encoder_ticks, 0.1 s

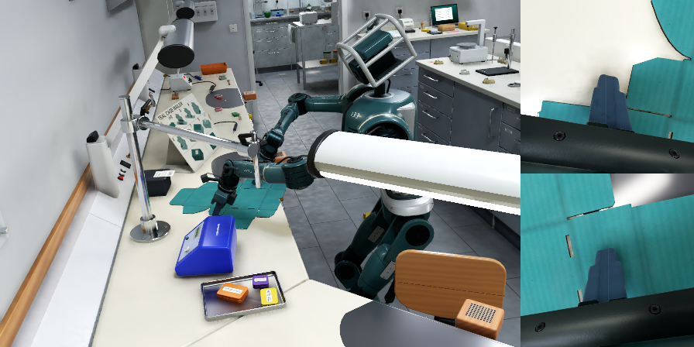R joints 86 34 -100 107 55 -77 90, 512 -125 894, 46 -7 -88, -17 -99 -1, 0. L joints 84 30 -96 75 69 -60 41, 638 157 890, 44 -7 -89, -18 -98 -2, 0. Torso joints 384. Base. Camera 300 1735 1715, 9 -92 -39, -99 -6 -8
3025,2437,908,3266,2671,1171,3070,0,3006,2391,954,2904,2836,1371,2518,0,384,0,0,2048

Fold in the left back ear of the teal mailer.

3022,2436,907,3260,2674,1175,3065,0,3002,2386,952,2896,2838,1373,2515,0,383,0,0,2048
